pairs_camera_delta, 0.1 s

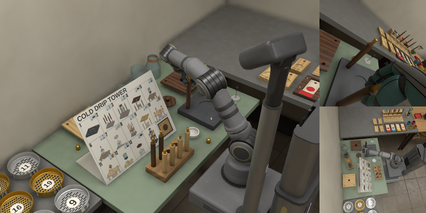R 132 -102 1807, 0 77 64, 93 -23 28, 13, tips 12 25 104, 20 51 105, 5 50 105. Base. Camera 1237, -1 -77 -63

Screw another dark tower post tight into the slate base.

position x=-1 y=-1 z=+0 rotation rx=+0.3 ry=+25.1 rz=+19.9 grip=-13 thumb thumb_x=+3 thumb_y=+11 thumb_z=-3 index index_x=-1 index_y=-7 index_z=-2 middle middle_x=+0 middle_y=-4 middle_z=-1 | base forward=+0 left=+0 turn_left=+0.0
